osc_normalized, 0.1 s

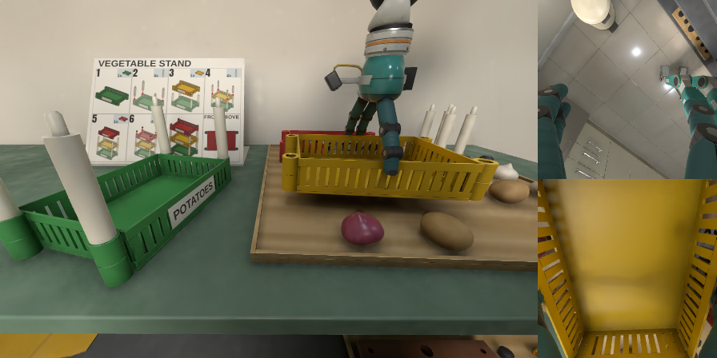R 319 -423 944, -1 -1 -100, 67 -74 0, 126, tips 0 -93 133, 12 93 134, -12 93 135. L 234 521 1117, 0 0 -100, 0 -100 0, 126, tips 0 75 145, 12 -74 147, -12 -74 147. Base. Head -42 24. Camera 176 -62 1049, 68 -61 -41, -67 -74 0

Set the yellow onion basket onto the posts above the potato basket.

[0.064, 0.087, 0.145, 0.000, -0.002, -0.135, -1.00, 0.000, 0.000, 0.000, 0.000, 0.000, 0.000, 0.000, 0.000, 0.000, 0.000, 0.000, 0.000, 0.000, 0.000, 0.000, -1.00, 0.000, 0.000, 0.000, 0.000, 0.000, 0.000, 0.000, 0.000, 0.000, 0.000, 0.000, 0.000, 0.000, 0.000]
